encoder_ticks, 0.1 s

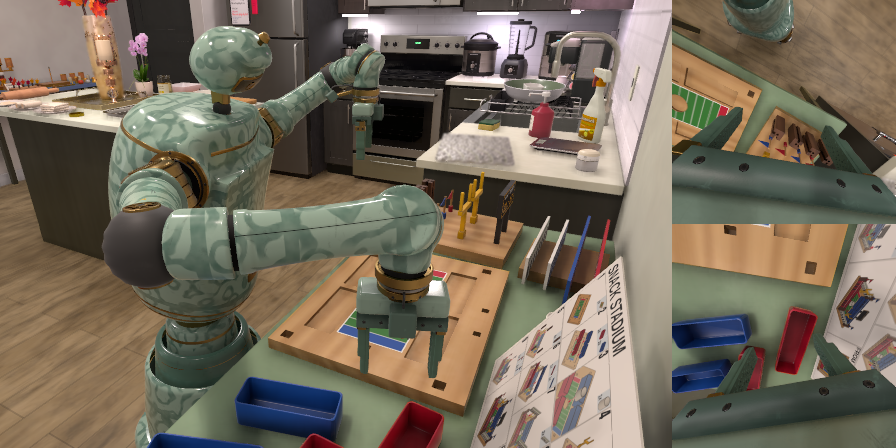R joints 125 63 -107 88 -117 111 -108, 542 -417 141, 1 0 -100, 99 11 1, 79. L joints 142 60 -97 124 164 -125 110, 391 248 252, 0 0 -100, 0 100 0, 110. Torso joints 209. Base. Camera 564 -907 566, -19 89 -41, 98 21 0
3470,2767,828,3053,718,3314,814,79,3665,2726,943,3464,3913,631,3301,110,209,0,0,2048

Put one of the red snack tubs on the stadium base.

3427,2770,840,2989,713,3288,937,79,3665,2726,943,3464,3914,631,3301,110,209,0,0,2048
